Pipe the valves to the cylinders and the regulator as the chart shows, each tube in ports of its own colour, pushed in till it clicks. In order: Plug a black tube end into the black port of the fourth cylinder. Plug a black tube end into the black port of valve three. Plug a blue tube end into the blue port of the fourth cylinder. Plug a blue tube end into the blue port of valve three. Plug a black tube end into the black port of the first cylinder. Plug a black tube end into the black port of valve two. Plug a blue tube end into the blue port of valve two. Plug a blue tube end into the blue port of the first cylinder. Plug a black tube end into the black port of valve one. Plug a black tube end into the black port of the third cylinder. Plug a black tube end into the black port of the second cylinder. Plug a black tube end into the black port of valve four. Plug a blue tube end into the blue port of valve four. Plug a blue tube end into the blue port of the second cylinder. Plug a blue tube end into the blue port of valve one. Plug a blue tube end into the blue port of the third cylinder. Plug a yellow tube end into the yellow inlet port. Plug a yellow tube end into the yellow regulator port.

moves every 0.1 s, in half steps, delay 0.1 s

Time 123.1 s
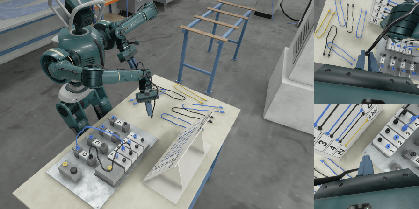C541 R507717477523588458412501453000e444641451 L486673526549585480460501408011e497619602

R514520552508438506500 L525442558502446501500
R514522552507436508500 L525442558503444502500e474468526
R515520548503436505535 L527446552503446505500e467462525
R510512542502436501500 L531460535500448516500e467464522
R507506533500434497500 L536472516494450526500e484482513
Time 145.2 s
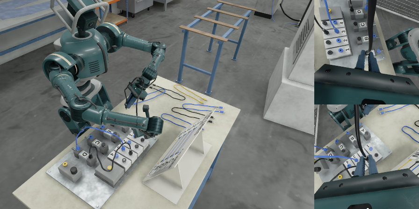C541 R492710440466575557586500551011e437661422 L475711484449579467445500584011e514672576

R494588511505500504500 L491584495
R497578507504500501500e508534509 L493576497e493536499
R499554504 L496554499e494522501
R500530503 L498530499e497512500
R499514502 L498512499e499506502
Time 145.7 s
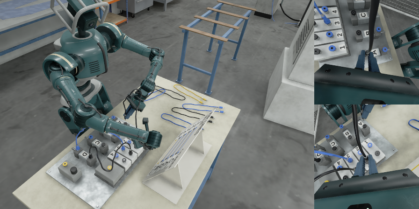C541 R491727442465573559586499551011e439669424 L473728483449579467445500584011e512681575

L500504500e500500503
hold
hold
hold
hold
R497510498499500502500 L498506499499500502500
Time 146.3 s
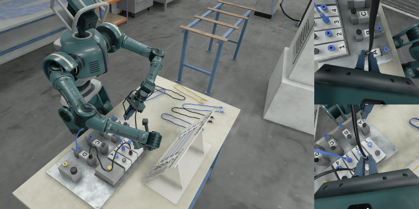C541 R491728442465573559586500551011e439669424 L473729483449579467445500584011e512681575

R494520498 L500514497
R494528498 L500522497
R494528498 L500524497
R496524499 L500522500
R500518500 L500516500
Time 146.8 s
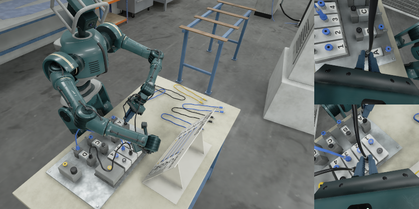C541 R490734441465573559586500551011e439672424 L473734482449579466445500584011e511684575

L500510500
hold
R500504500
L500504500500500500500
hold
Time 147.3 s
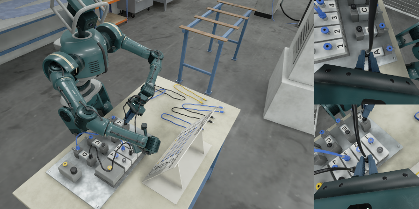C541 R490735441465573559586500551011e439673425 L473735482449579466445500583011e511685575

hold
R500510500 L498510499
R500518500 L498518499
R500524500 L498522499
R500526500 L498526499
R500528500 L498528499
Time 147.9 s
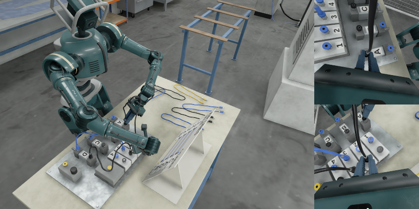C541 R490737441465573559586500551011e440674426 L473737482449578465445501583011e510686575

R500524500 L498522499
R500520500 L500518500
R500516500 L500514500
R500508500 L500506500
R500502500 L500500500
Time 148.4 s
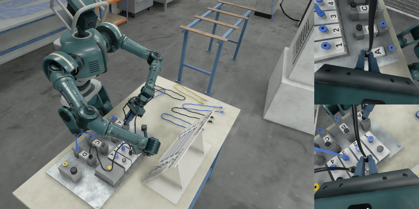C541 R490737441465573559586500551011e440674426 L473737482448578465445501583011e510687575

R500500500 L500498500
hold
hold
R500500500500500500514 L500498500500500500515
R500500500500500500513 L500498500500500500513
